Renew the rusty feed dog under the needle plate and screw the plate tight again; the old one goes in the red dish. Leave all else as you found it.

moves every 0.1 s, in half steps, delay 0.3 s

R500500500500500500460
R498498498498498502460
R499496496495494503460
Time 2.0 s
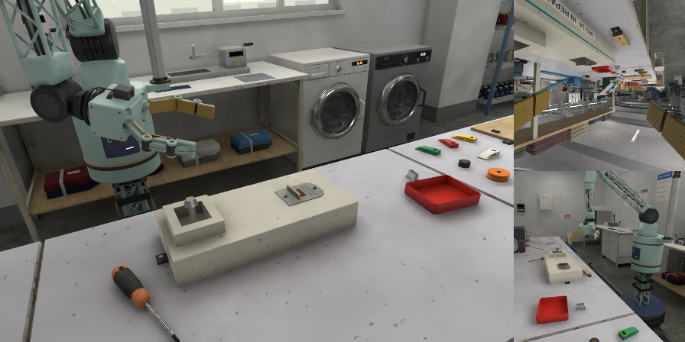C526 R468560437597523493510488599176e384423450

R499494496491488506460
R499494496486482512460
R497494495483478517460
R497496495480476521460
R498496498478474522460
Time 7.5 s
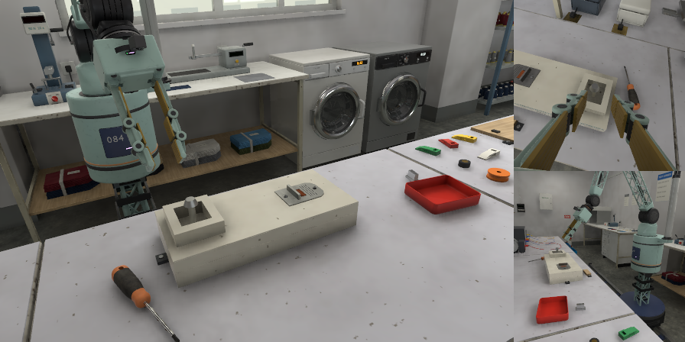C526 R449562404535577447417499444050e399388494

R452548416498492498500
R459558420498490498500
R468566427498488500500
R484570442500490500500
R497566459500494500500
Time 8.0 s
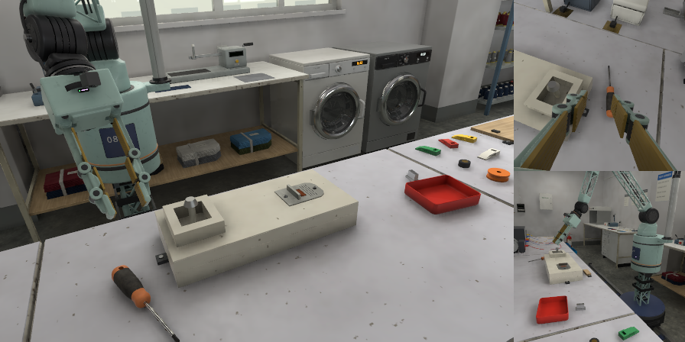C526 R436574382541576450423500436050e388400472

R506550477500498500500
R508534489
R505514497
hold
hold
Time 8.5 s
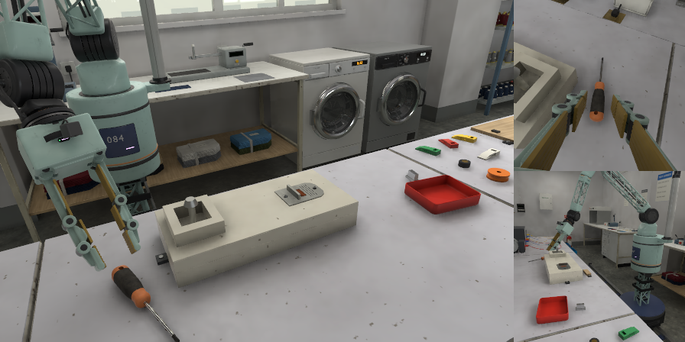C526 R433590370545577454428501431050e384416455

hold
R502508498500498500500
R505520497
R510536492
R512546490
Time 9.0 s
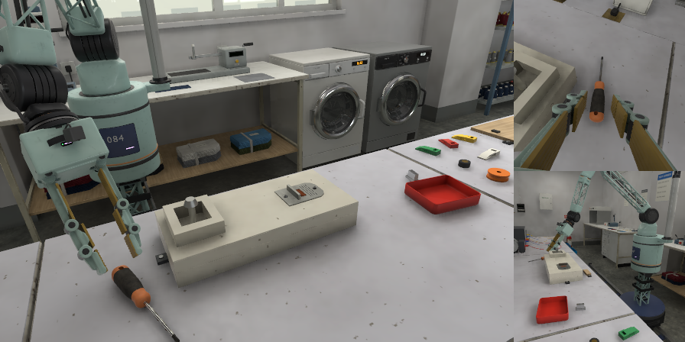C526 R434591370544577454427500431050e385418454

R510542492
R507526493
R503510496
hold
R500500502
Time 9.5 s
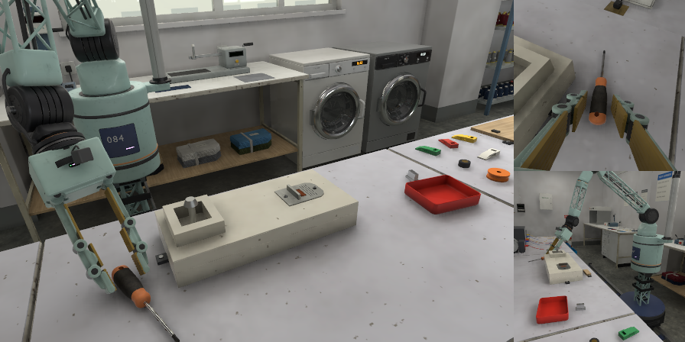C526 R436601368545577454428501431050e387425448

R500500502500500502460
R500500500500500502460
R500500500500500500460
R500500500500500500460
hold
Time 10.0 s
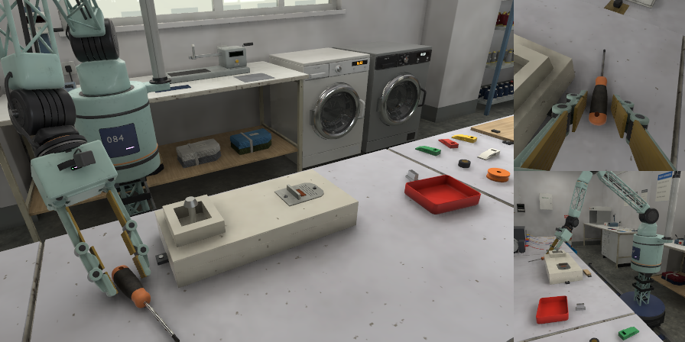C526 R436602368544577454428500431047e388427447

hold
hold
hold
R500490500
R502476500
R503454507498500500500
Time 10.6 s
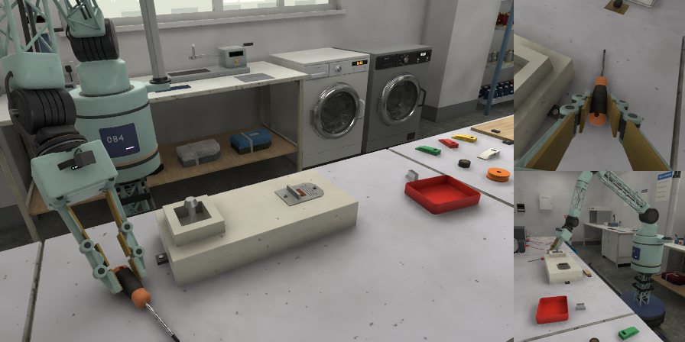C526 R436602368544577454428500431033e388427448

R506440513
R512426533498502502500
R519420552501504506500
R525418567503506509500
R530424572506508511500
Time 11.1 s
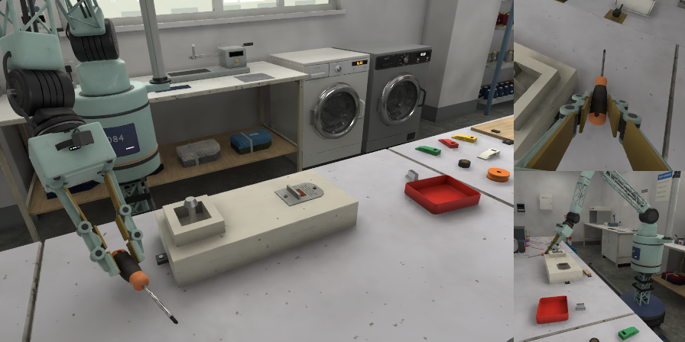C526 R437591370544576453428499431033e387420453

R535430579508508510500
R536434582508508510500
R536438584511506508500
R537442588513506508500
R537446592513508508500
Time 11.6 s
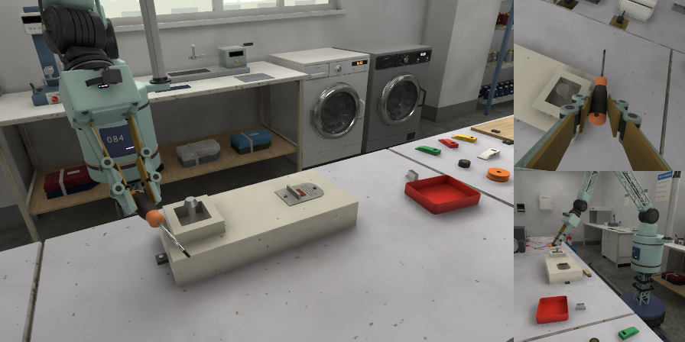C526 R444571388535581452423495436033e394399475

R540452594513508506500
R542460595513506506500
R543470601513506506500
R546480606515506509500
R548484606515508509500
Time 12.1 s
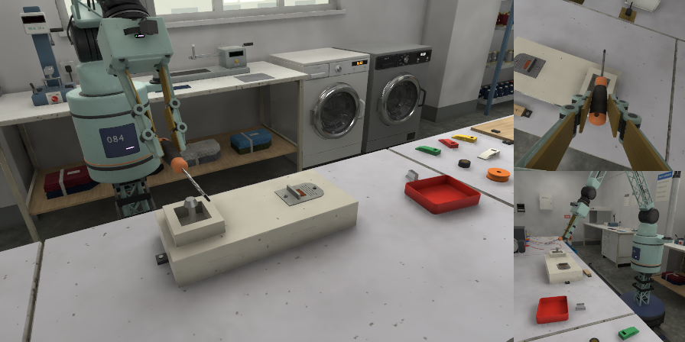C526 R454555411526587459419496441033e398384500

R550490606516508511500
R551494604519506509500
R552502599523506508500
R553508593527508509500
R554516585529510507500
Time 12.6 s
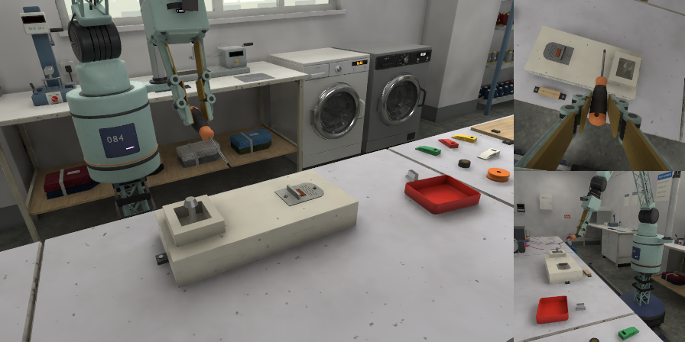C526 R466549437515593467415495447033e404377518

R553524576529510507500
R551536566529508507500
R549546555527508507500
R538556535521506506500
R527556517514502502500
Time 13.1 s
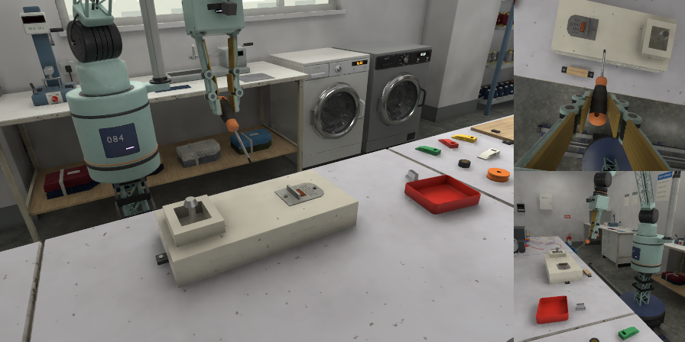C526 R479552459505599487411498454033e415380523

R516546503508500499500
R507532497
R503516496
R502504498498500500500
R500500500
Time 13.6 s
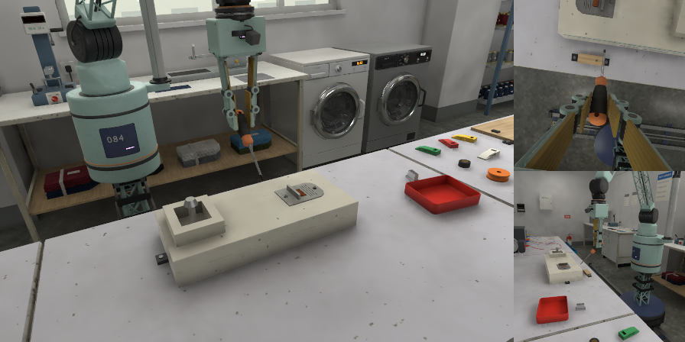C526 R487565466499600501410500457033e428390515

hold
R500500500
R503498492
R509498483
R515492474
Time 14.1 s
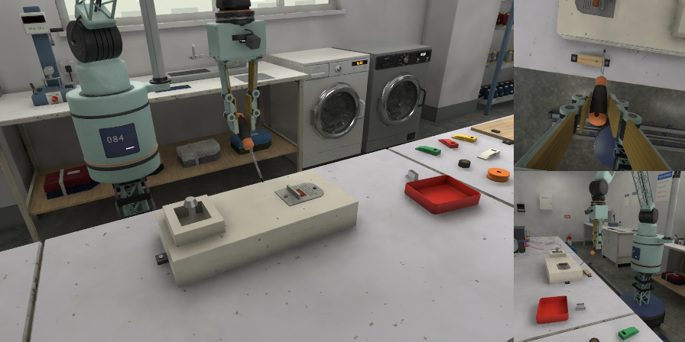C526 R487566465500600500410500457033e429391514

R516484468
R519474461
R520468455
R523466451
R525470450
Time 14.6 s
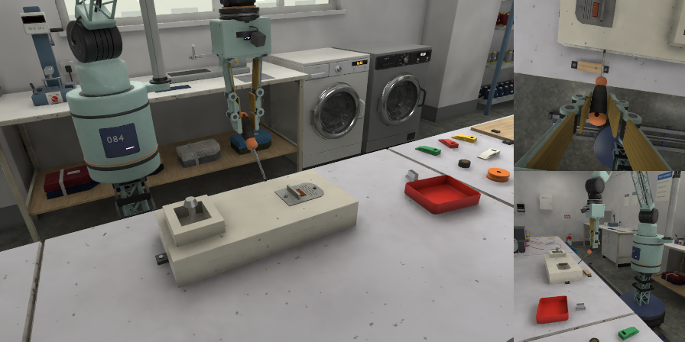C526 R490564460499600501410500457033e430392511

R527476448
R526480448
R523486453
R519492461
R515496470
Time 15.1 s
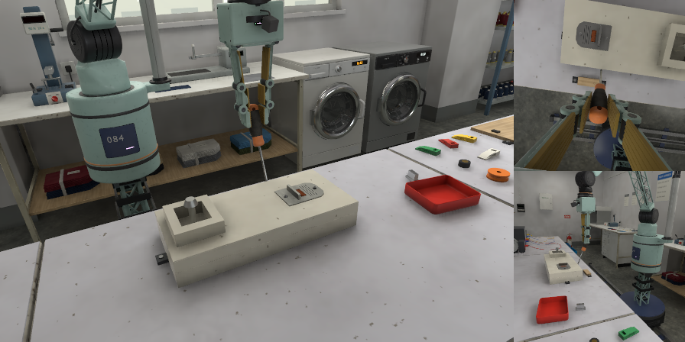C526 R497556447499600501410500457032e430395507

R510498479
R507500485
R506498487
R506498489
R506498491
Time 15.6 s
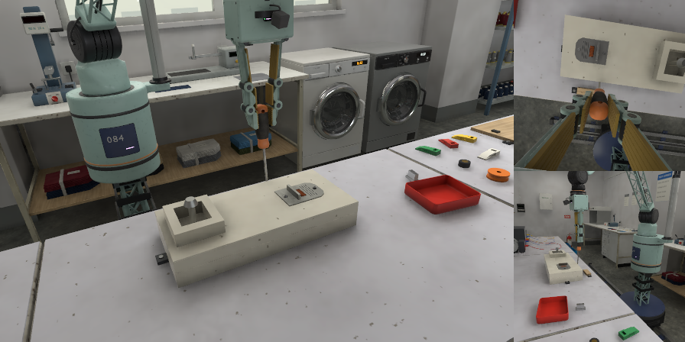C526 R501554438499600501410500457031e432399502

hold
R500500498
hold
R498500502
hold
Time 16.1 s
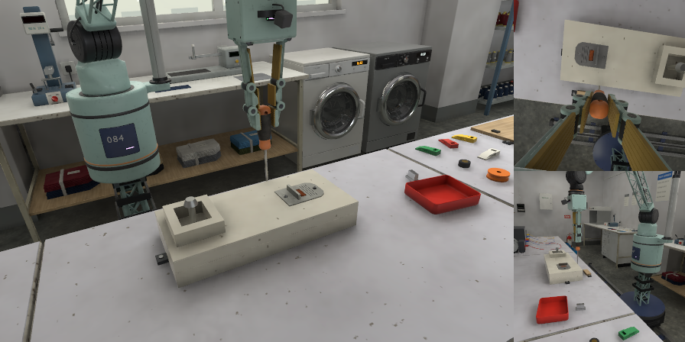C526 R502554436499600501410500457031e433400501

hold
hold
hold
R499500506500504500500
R496498509500508500500
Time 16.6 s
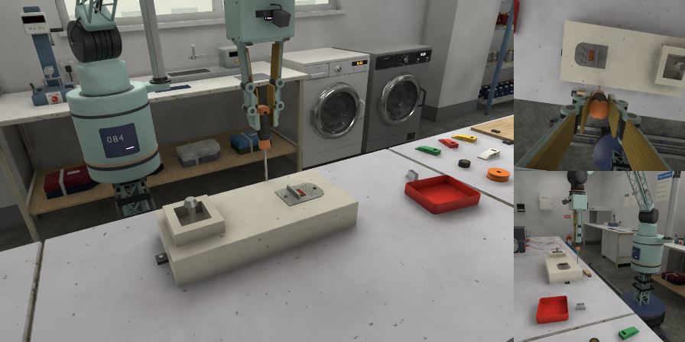C526 R501554436500600500410500457031e432399502

R496492509500516500500
R497484506500522500500
R500478502502530500500
R500472500502534500500
R500472500500536500500
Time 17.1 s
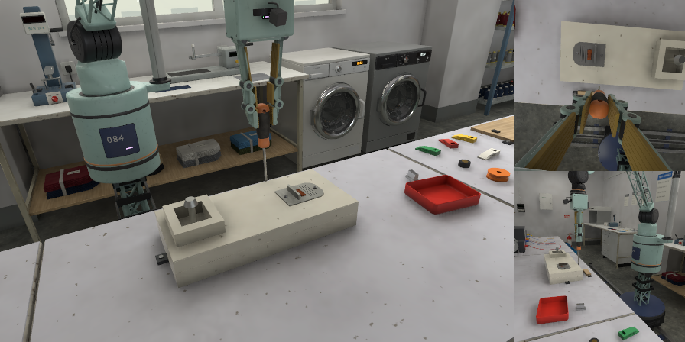C526 R501553438500600500406500465031e432398503

R500470500500536500500
R502470500500536500500
R502474498500536500500
R506482491500536500500
R509488481500536500500
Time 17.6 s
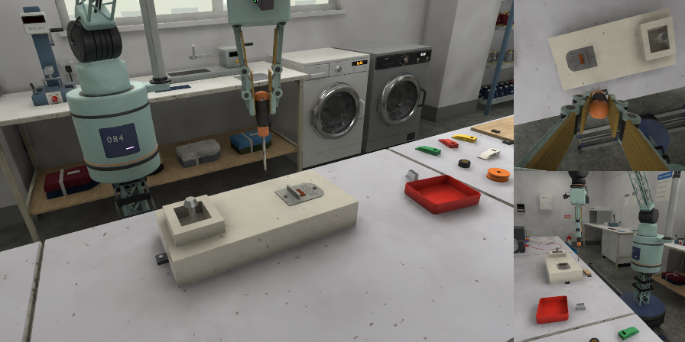C526 R501545438500600500400500497031e430395505

R513496474502536500500
R515498470500536500500
R516500466498536500500
R516500468498536500500
R516502468498536500500
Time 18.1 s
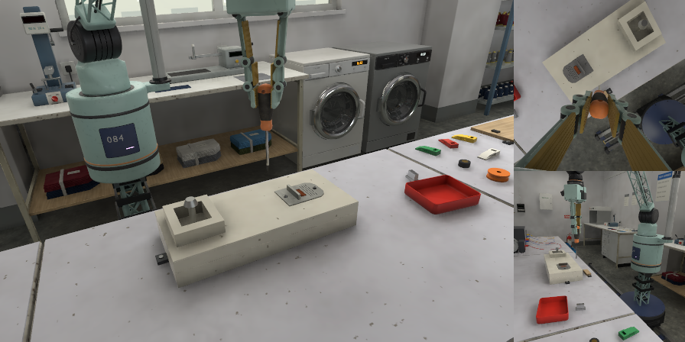C526 R503542434500600501405500530031e430396504

R516500468498536500500
R514498468498538500500
R516500468498536498500
R516502468498536498500
R516500468498536500500
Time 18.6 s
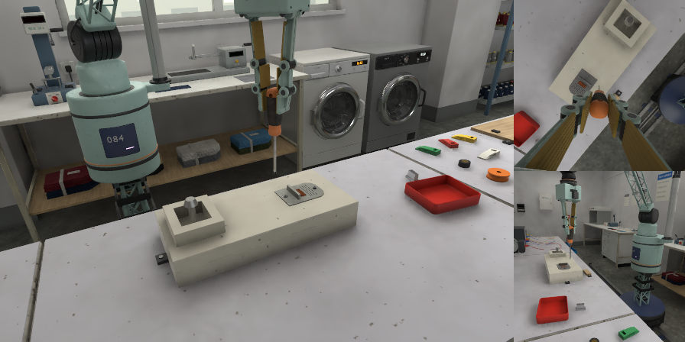C526 R507542425499600500421499561031e433402498

R515500470498536500500
R513506474500536500500
R509510483498534498500
R505516493498530498500
R500514500498522500500
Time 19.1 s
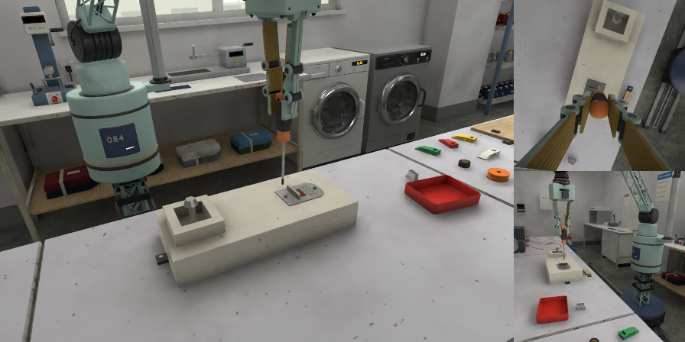C526 R511542417499600501446499584031e436407493

R498508500500516500500
R500504500500522500500
R500504498500532500500
R500502500500524500500
hold
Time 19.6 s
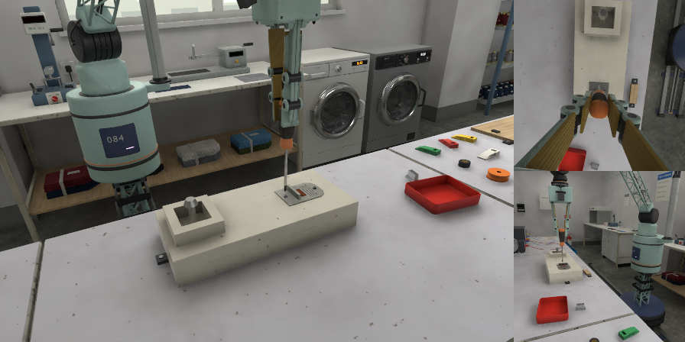C526 R512545415500600500467500594031e437410491

hold
hold
R500504498
R500508498
R500510498
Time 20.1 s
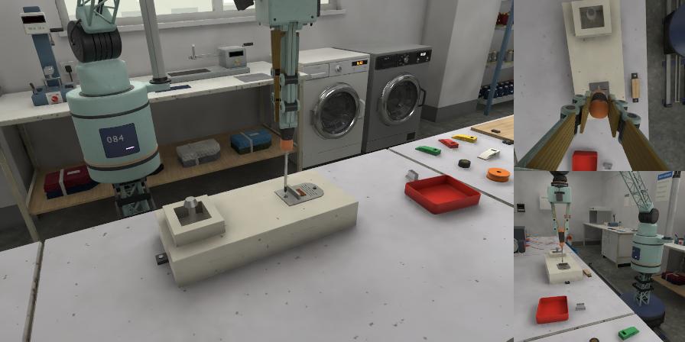C526 R512546415500600500480500598031e438410491

R500508500
R500506500
R500506500
R498506500
R500508500
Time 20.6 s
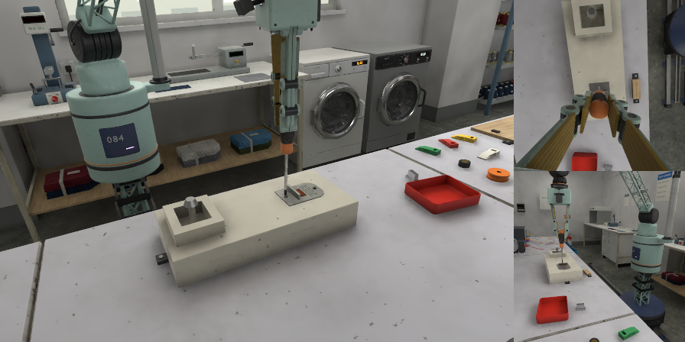C526 R512548415500600500480500598031e438411490

R500510500
hold
hold
R498508500500468500500
R498506500500434500500
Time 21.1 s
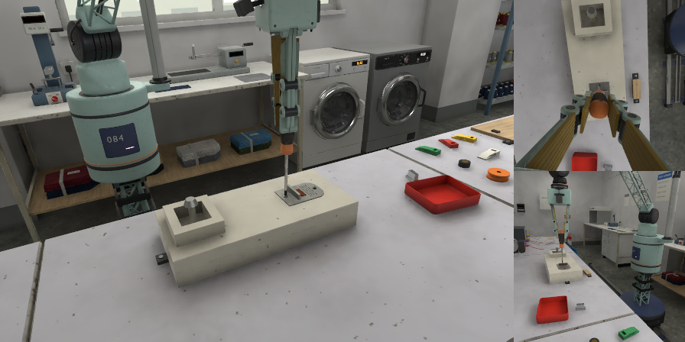C526 R512548415500600500480500598031e438411490

R500504500500420500500
R500502500498420502500
R500502500498420502500
R498502500500418500500
R498502500500418500500
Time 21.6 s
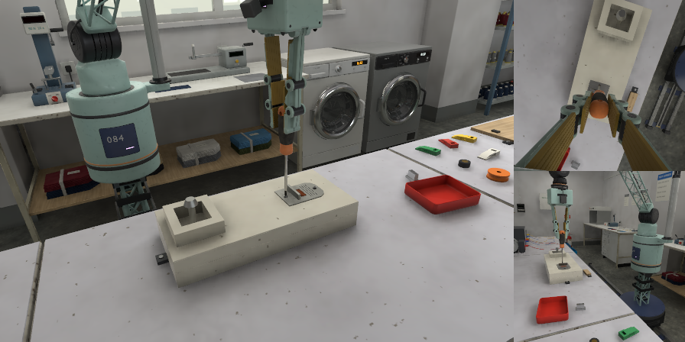C526 R512548415500600500438500579031e438411490

R498502500500420500500
R500502500498420502500
R500502500500420502500
R498502500500420500500
R498502500500420500500
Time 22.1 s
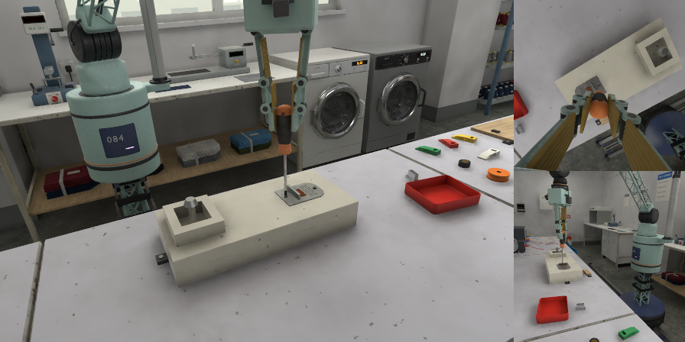C526 R511548415500600500401500515031e438410490

R498502498500420500500
R500502498498418500500
R500502500498418500500
R500502500498420500500
R500502498500420500500
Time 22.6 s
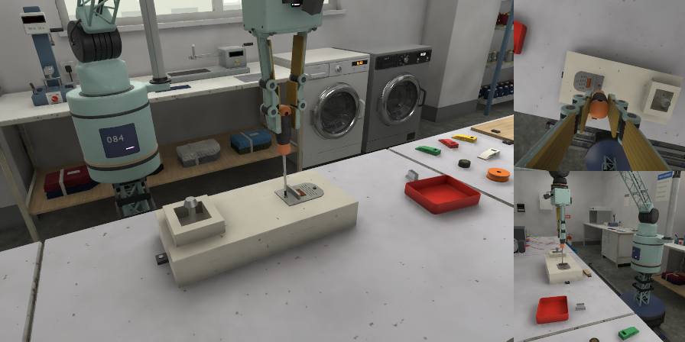C526 R511548415500600500417500444031e438411490

R500502498500420500500
R500502498500420500500
R500502500498420500500
R500502498500420500500
R500502498500420500500
